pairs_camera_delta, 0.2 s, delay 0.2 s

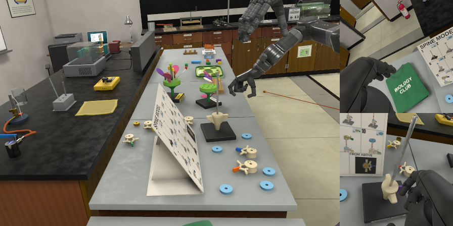R 317 -70 1220, -11 99 9, -88 -14 46, 33, tips 16 14 110, 16 80 110, 6 44 74, -10 40 66, -22 39 60. L 241 -203 705, 6 91 41, 98 -13 14, 96, tips 15 12 123, 21 -106 124, 4 -106 125, -13 -107 122, -28 -104 102. Base. Camera 638, -7 -91 -40

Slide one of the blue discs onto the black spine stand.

R: position x=+17 y=+101 z=+24 rotation rx=-5.0 ry=+10.6 rz=+9.4 thumb thumb_x=+0 thumb_y=+0 thumb_z=+0 index index_x=+0 index_y=+0 index_z=+0 middle middle_x=+0 middle_y=+0 middle_z=+1 ring ring_x=+0 ring_y=+0 ring_z=+0 little little_x=+0 little_y=+0 little_z=+0 | L: position x=+0 y=+0 z=+0
